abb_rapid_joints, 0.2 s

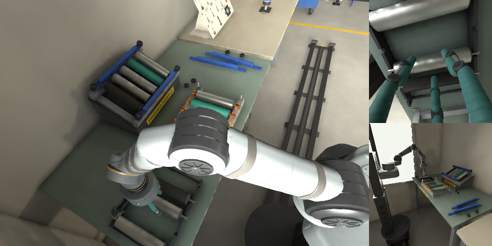R joints -47 29 55 83 -13 50 66, 581 249 76, -1 0 -100, 87 49 -1, 65. Torso joints 865. Base. Camera 329 341 799, 35 -49 -80, -88 -47 -10
MoveAbsJ [-46.7,28.6,54.6,83.0,-13.1,49.8,65.7], vmax, fine, tool0;
g_MoveTo 64.5;
Set_torso [864.8];
Set_base [0.0,0.0,0.0];

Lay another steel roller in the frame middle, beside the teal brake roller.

MoveAbsJ [-46.7,28.7,55.1,83.0,-12.9,49.3,65.8], vmax, fine, tool0;
Set_base [0.0,-0.1,0.0];
